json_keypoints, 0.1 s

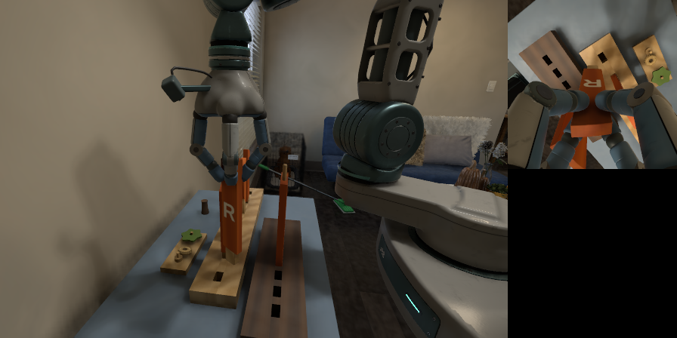R 448 -9 259, 0 0 -100, 17 -98 0, 18, tips 0 -18 156, 18 0 157, 0 19 156, -19 0 157. Base. Camera 374 371 405, 9 -94 -34, -100 -10 1
{"arm": {"points": [447.5, -9.2, 379.5, 444.4, 9.9, 259.5, 451.0, -27.6, 259.4], "thumb": [0.0, -18.0, 156.0], "index": [17.8, 0.0, 156.9], "middle": [0.0, 19.1, 156.3], "ring": [-19.1, 0.0, 156.6]}, "base": [0.0, 0.0, 0.000]}

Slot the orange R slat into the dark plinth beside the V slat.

{"arm": {"points": [440.3, -8.6, 379.4, 436.5, 2.7, 259.4, 444.4, -19.2, 259.4], "thumb": [0.0, 3.6, 143.8], "index": [-16.1, 0.0, 132.1], "middle": [0.0, -13.9, 132.6], "ring": [14.2, 0.0, 134.1]}, "base": [0.2, 0.0, 0.000]}
